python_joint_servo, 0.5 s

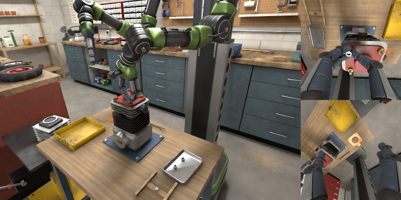R joints 23 15 107 41 -106 121, 536 -335 385, 0 0 -100, -59 -81 0, 126, tips 0 -75 146, 12 74 147, -12 74 147. L joints -23 26 68 37 -81 107, 587 -60 256, 2 1 -100, -6 -100 -1, 0, tips 0 8 145, 12 -8 146, -12 -10 146. Torso joints 829. Base. Camera 1027 395 549, -70 -56 -44, -61 79 -4
right.servo_j([0.393, 0.262, 1.874, 0.708, -1.854, 2.112])
right.gripper.move(0.126)
right.move_thumb(0.000, -0.075, 0.146)
right.move_index(0.012, 0.074, 0.147)
right.move_middle(-0.012, 0.074, 0.147)
left.servo_j([-0.398, 0.460, 1.193, 0.643, -1.407, 1.874])
left.gripper.move(0.000)
left.move_thumb(0.000, 0.008, 0.145)
left.move_index(0.012, -0.008, 0.146)
left.move_middle(-0.012, -0.010, 0.146)
torso.move(0.829)
base.move(0.000, 0.000, 0.000)

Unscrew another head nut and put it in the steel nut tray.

right.servo_j([0.394, 0.259, 1.880, 0.709, -1.855, 2.111])
left.servo_j([-0.482, 0.338, 1.382, 0.131, -1.025, 2.936])
left.move_thumb(0.000, -0.004, 0.139)
left.move_index(0.012, 0.002, 0.142)
left.move_middle(-0.012, 0.000, 0.142)
